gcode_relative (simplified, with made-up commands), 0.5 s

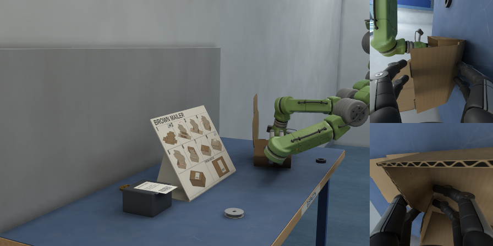R 523 -115 856, 17 -33 -93, 8 94 -32, 0, tips 18 -3 143, 18 10 139, -18 8 144, -18 -7 144. L 510 145 938, 3 -98 -18, 0 18 -98, 99, tips 18 58 147, 18 -58 147, -18 -58 147, -18 58 146. Base. Camera 498 2014 1350, 20 -96 -17, -98 -21 0

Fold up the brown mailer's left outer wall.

T2 G91 G1 X-0.2 Y-17.5 Z12.1 A0.2 B-0.2 C-1.1 S97.1
T2 M100 (thumb) -0.2 1.1 -0.3
